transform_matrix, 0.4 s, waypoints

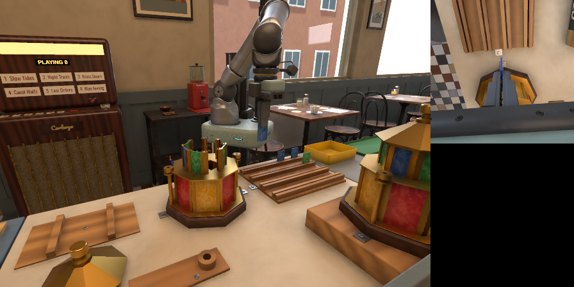R 430 309 210, 0 0 -100, 60 80 0, 2. Base. Camera 1059 485 362, -84 -45 -32, -47 89 -2
matrix: -0.803 0.596 -0.004 0.430 0.596 0.803 -0.002 0.309 0.002 -0.004 -1.000 0.210; gripper: 0.002
base: 0.000 0.000 0.000

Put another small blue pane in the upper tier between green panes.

matrix: -0.803 0.595 -0.001 0.560 0.595 0.803 -0.001 0.257 0.000 -0.001 -1.000 0.253; gripper: 0.000
